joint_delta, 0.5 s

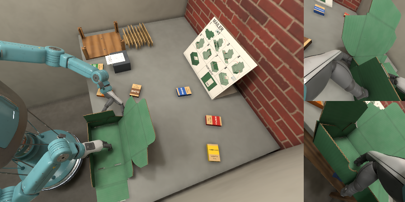R joints 35 17 -30 108 16 -88 15, 523 -134 800, -4 -9 -100, 94 32 -6, 89, tips 16 -4 125, 21 100 125, 4 100 125. L joints 60 26 -56 71 88 -46 53, 601 28 841, -25 -88 -40, -89 5 45, 96, tips 14 7 123, 21 -107 124, 4 -106 126. Torso joints 245. Base. Camera 730 -331 1617, 10 49 -87, 99 -11 5

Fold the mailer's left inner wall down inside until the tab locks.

R504497498479509493496498t500501501i500500500m501497502 L535524434625316475887486t503498501i500503501m500504500 B500500500
